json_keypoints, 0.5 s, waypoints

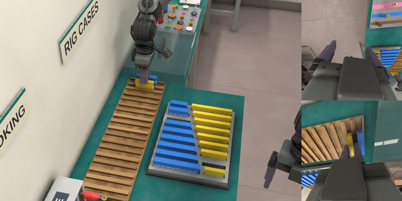R 50 -388 56, 0 0 -100, -96 -27 0, 18. L 448 209 228, 0 0 -100, 0 -100 0, 94. Base. Camera 1081 187 953, -67 -36 -65, -48 88 1
{"right": {"points": [49.6, -388.1, 176.1, 67.9, -382.7, 56.1, 31.3, -392.9, 56.1]}, "left": {"points": [448.4, 208.7, 347.9, 448.4, 151.7, 227.9, 448.4, 265.7, 227.9]}, "base": [0.0, 0.0, 0.000]}

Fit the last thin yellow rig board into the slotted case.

{"right": {"points": [50.8, -388.6, 160.8, 60.7, -385.8, 40.8, 41.4, -391.1, 40.8]}, "left": {"points": [448.6, 208.8, 348.0, 448.5, 151.8, 228.0, 448.5, 265.8, 228.0]}, "base": [0.2, -0.1, 0.000]}
